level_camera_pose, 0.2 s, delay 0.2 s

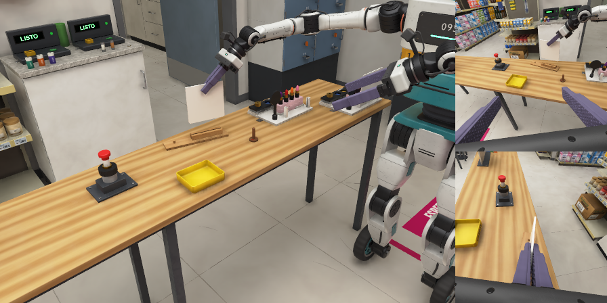R -109 525 1352, -68 67 -29, -39 -1 92, 3. L 300 402 955, -76 50 41, 48 0 88, 128. Base. Camera 1531, -2 51 86, 100 4 0
R473631588432567471461499592003 L575601489424550541548500588128 B500500500

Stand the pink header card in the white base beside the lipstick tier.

R473630588432567471461499592000 L575600489424550541548500588128 B419500499
